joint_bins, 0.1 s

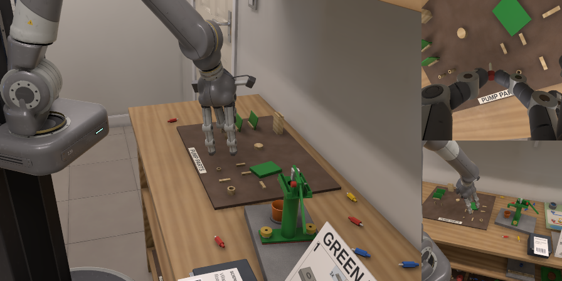R joints -25 11 -2 127 29 35 70, 475 267 160, 15 39 -91, 9 -92 -38, 7, tips 0 -17 176, 30 98 176, 0 13 178, -30 98 175. Torso joints 740. Camera 818 -793 675, -31 83 -46, 94 35 0

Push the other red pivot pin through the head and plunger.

141 125 130 133 149 124 95 0 128 128 128 128 128 128 128 128 128 128 128 128 128
